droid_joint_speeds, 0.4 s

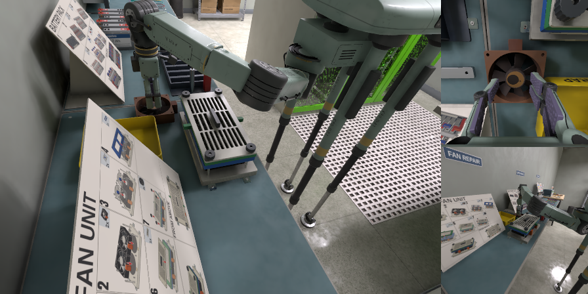R joints -42 108 79 93 71 99 125, 733 -69 68, 0 0 -100, 0 100 0, 60. Torso joints 567. Base. Camera 769 623 513, -29 -65 -70, -94 31 9

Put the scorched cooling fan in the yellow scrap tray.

[-0.01, -0.02, 0.02, 0.02, 0.02, -0.02, -0.02, 0.50, 0.000, 0.000, 0.000, 0.000]
